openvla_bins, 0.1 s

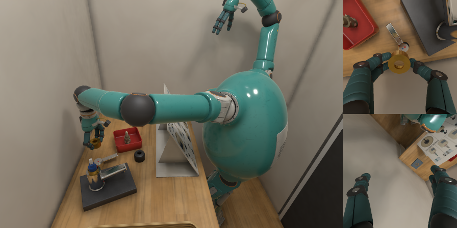R 270 -446 1012, -20 74 64, -64 40 -66, 126, tips 0 -75 146, 12 74 147, -12 74 147. L -332 126 839, -5 83 55, -20 53 -82, 35, tips 0 26 145, 12 -26 147, -12 -26 146. Base. Camera 703, 5 -84 -55

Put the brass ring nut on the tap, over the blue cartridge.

128 128 128 128 128 128 255 128 128 128 128 128 128 128 128 128 132 125 110 128 114 119 41 128 128 128 128 128 128 128 128 128 128 128 128
